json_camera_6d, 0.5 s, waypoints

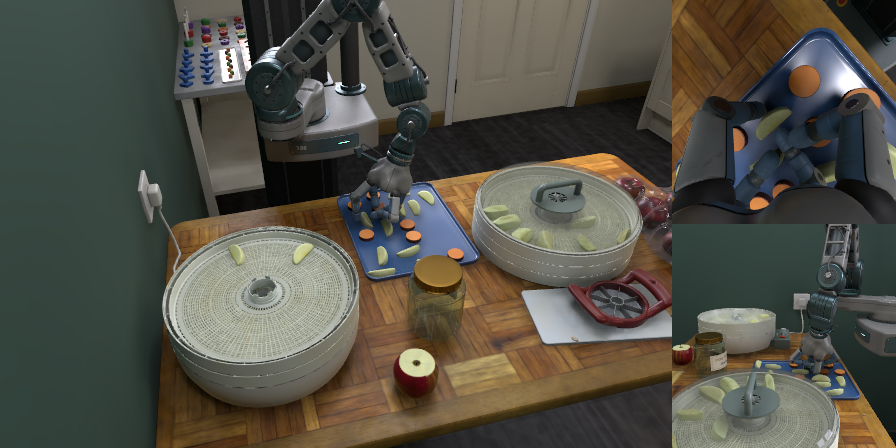R 95 -16 1278, -29 81 50, 92 9 39, 22, tips 0 -46 157, 20 0 125, 0 -4 147, -21 0 125. Base. Camera 772, -5 -80 -60
{"arm": {"position": [0.095, -0.016, 1.278], "rotation": [-0.270, -0.573, 0.773, 0.918, 0.088, 0.386], "gripper": 0.022, "thumb": [0.000, -0.046, 0.157], "index": [0.020, 0.000, 0.125], "middle": [0.000, -0.004, 0.147], "ring": [-0.021, 0.000, 0.125]}, "base": [0.000, 0.000, 0.000]}

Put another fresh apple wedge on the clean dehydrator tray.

{"arm": {"position": [0.095, -0.016, 1.278], "rotation": [-0.270, -0.573, 0.774, 0.918, 0.087, 0.386], "gripper": 0.019, "thumb": [0.000, -0.041, 0.160], "index": [0.020, 0.000, 0.124], "middle": [0.000, -0.004, 0.146], "ring": [-0.020, 0.000, 0.124]}, "base": [0.000, 0.000, 0.000]}
